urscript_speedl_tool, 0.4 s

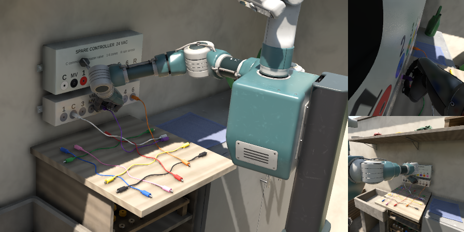R -184 762 1854, -34 88 32, 67 -1 74, 3, tips 14 35 105, 18 61 108, 7 45 63, -10 43 55, -22 42 51. Base. Camera 864, 3 38 92, 100 -9 0

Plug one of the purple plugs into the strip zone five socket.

speedl(in_tool([-0.029, 0.014, -0.051, 0.00, 0.00, 0.00]), a=5)
rq_move(235)
set_thumb([0.001, -0.006, 0.002])
set_index([0.000, 0.007, 0.001])
set_middle([0.000, -0.002, 0.007])
set_ring([0.000, -0.005, 0.006])
set_little([0.001, -0.002, 0.004])
set_base([0.000, 0.000, 0.000])
